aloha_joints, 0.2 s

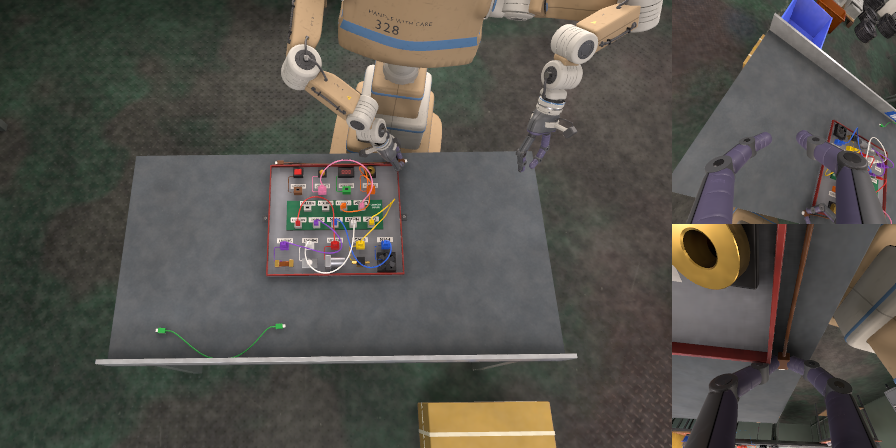R joints 88 3 -111 80 -44 12 -26, 362 40 16, -13 44 -89, -96 -28 0, 7, tips 0 -13 145, 0 11 146. L joints 145 56 -125 121 -66 -2 -76, 464 354 283, 59 -2 -81, 53 -74 41, 28, tips 0 22 146, 0 -22 147. Torso joints 480. Base. Camera 1115 -37 1437, -33 -6 -94, -16 99 0
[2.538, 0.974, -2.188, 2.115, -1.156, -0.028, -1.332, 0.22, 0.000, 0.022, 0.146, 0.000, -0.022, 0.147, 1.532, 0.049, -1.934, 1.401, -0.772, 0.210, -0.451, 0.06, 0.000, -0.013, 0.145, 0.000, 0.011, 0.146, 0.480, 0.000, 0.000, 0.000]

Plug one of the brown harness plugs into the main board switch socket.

[2.538, 0.974, -2.188, 2.115, -1.156, -0.028, -1.332, 0.22, 0.000, 0.023, 0.146, 0.000, -0.022, 0.147, 1.561, 0.064, -1.915, 1.439, -0.798, 0.207, -0.420, 0.00, 0.000, 0.014, 0.130, 0.000, -0.025, 0.122, 0.480, 0.000, 0.000, 0.000]
